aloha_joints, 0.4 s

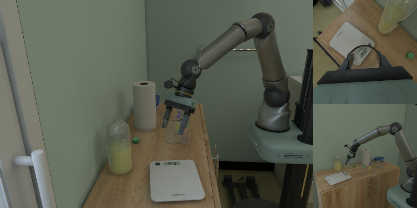R joints -42 24 -8 95 17 36 153, 526 382 156, 29 35 -89, 77 -64 0, 70. Torso joints 473. Base. Camera 487 1226 556, 11 -93 -34, -99 -10 -2
[-0.740, 0.415, -0.147, 1.665, 0.298, 0.629, 2.679, 0.64, 0.473, 0.000, 0.000, 0.000]

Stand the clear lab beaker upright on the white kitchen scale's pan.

[-0.821, 0.578, -0.112, 1.489, 0.295, 0.636, 2.700, 0.58, 0.473, 0.000, 0.000, 0.000]
